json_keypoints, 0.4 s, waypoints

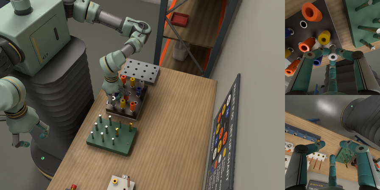R 280 -353 280, 0 0 -100, 0 100 0, 45, tips 0 -31 146, 26 15 146, -26 15 146. L 376 32 96, 0 0 -100, 25 -97 0, 18, tips 0 18 146, 15 -8 146, -15 -8 146. Base. Camera 759 -586 1041, -22 58 -78, 91 41 5
{"right": {"points": [280.6, -353.0, 400.0, 280.3, -385.3, 280.0, 280.3, -320.7, 280.0], "thumb": [0.0, -30.6, 146.3], "index": [26.2, 15.1, 146.5], "middle": [-26.2, 15.1, 146.5]}, "left": {"points": [375.5, 31.6, 216.3, 380.4, 12.9, 96.3, 370.9, 50.1, 96.3], "thumb": [0.0, 17.9, 146.1], "index": [14.7, -8.1, 146.3], "middle": [-14.8, -8.1, 146.5]}, "base": [0.0, 0.0, 0.000]}

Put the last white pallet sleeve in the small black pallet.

{"right": {"points": [280.7, -352.8, 400.0, 280.5, -385.3, 280.0, 280.5, -320.4, 280.0], "thumb": [0.0, -30.9, 146.2], "index": [26.4, 14.8, 146.7], "middle": [-26.4, 14.8, 146.7]}, "left": {"points": [375.9, 28.7, 243.6, 381.2, 7.8, 123.6, 370.6, 49.8, 123.6], "thumb": [0.0, 21.6, 146.3], "index": [17.4, -9.3, 146.5], "middle": [-17.3, -9.6, 146.9]}}
